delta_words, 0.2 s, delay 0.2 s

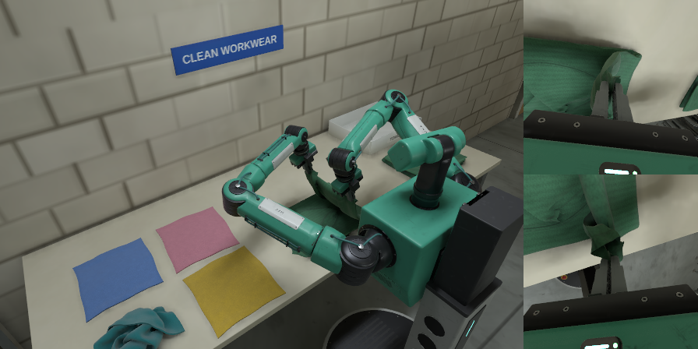R 295 829 995, 29 94 18, 77 -34 54, 3. L 158 832 1189, 29 94 20, 77 -35 53, 7. Base. Camera 1025, -3 58 81, 100 5 0

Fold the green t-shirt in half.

R left 44 down 35 near 32 tipaway 2 tipright 2 open 1 L left 43 down 35 near 31 tipaway 1 tipright 2 close 2 B500500500
